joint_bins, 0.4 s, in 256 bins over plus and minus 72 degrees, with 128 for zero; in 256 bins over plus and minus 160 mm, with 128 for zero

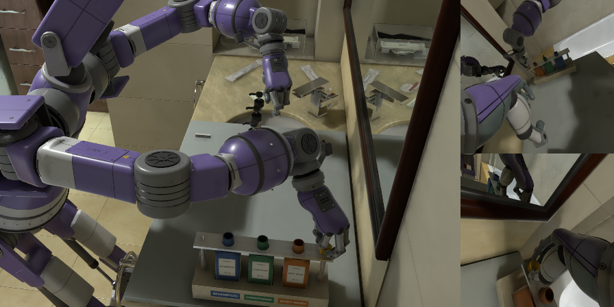R joints 123 20 -102 68 61 -87 100, 668 -156 181, 0 -1 -100, 65 -76 1, 22, tips 14 27 125, 24 64 125, 6 64 125, -10 43 56. L joints 130 60 -92 95 118 -68 -37, 519 204 277, 0 0 -100, -35 94 1, 32, tips 16 -15 109, 16 -79 109, 6 -44 74, -10 -40 66. Torso joints 411. Base. Camera 570 -843 921, -12 79 -60, 99 15 0

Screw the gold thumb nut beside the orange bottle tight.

128 150 129 148 131 170 68 92 129 124 128 128 133 128 128 134 128 128 126 133 128 128 128 128 128 128 128 85 128 128 128 128 128 128 128 128 128 128 128 128 128 128 128 128
